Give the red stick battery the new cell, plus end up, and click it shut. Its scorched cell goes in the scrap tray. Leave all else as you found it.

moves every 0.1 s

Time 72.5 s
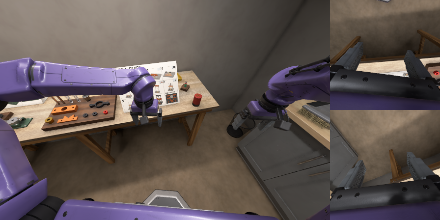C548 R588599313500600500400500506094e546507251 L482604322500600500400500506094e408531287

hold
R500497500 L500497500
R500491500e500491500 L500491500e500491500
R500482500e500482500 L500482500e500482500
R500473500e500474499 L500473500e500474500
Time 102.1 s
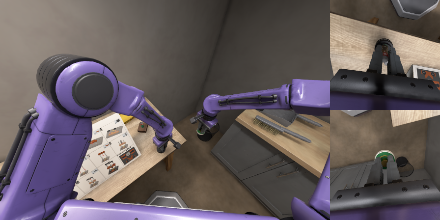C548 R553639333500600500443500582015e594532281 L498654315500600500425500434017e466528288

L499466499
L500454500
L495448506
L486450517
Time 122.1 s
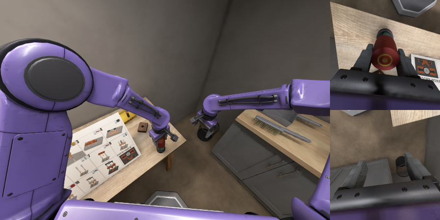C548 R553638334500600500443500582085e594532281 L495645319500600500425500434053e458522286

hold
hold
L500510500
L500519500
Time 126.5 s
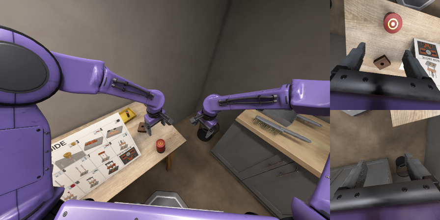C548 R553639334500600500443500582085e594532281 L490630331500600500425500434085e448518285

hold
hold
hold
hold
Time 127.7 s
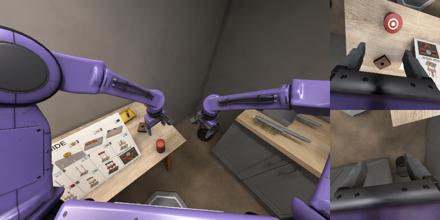C548 R553639334500600500443500582085e594532281 L490630331500600500425500434085e448518285

done
